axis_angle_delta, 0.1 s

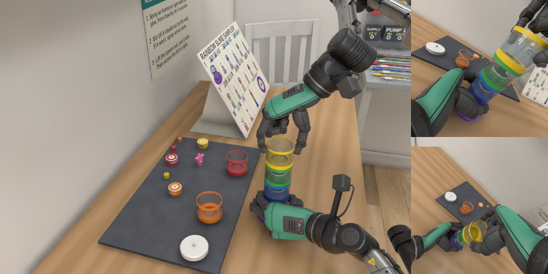R 442 -102 183, 0 1 -100, 100 -9 0, 32, tips 14 14 124, 16 79 126, 6 45 63, -10 43 56, -22 42 51. L 445 -115 39, 9 -93 -36, -99 -10 1, 39, tips 15 -16 124, 24 -69 125, 6 -73 125, -10 -44 55, -22 -42 51. Base. Camera 536 456 558, 9 -84 -53, -100 -7 -4

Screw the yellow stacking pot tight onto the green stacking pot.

right position: 0.2 -0.1 -0.1; rotation: -0.03 -0.02 -1.00 27.5; gripper: 1.7; thumb: 0.2 2.0 -0.3; index: 0.1 -1.9 -0.3; middle: 0.0 0.0 0.0; ring: 0.0 -0.1 0.0; little: 0.0 0.0 0.0
left position: 0.0 0.0 0.0; rotation: -0.96 0.24 0.13 0.4; gripper: 2.5; thumb: 0.1 -3.5 -1.0; index: -0.3 1.7 -0.5; middle: -0.1 1.6 -0.5; ring: 0.0 0.0 0.0; little: 0.0 0.0 0.0
base: 0.0 0.0 0.0
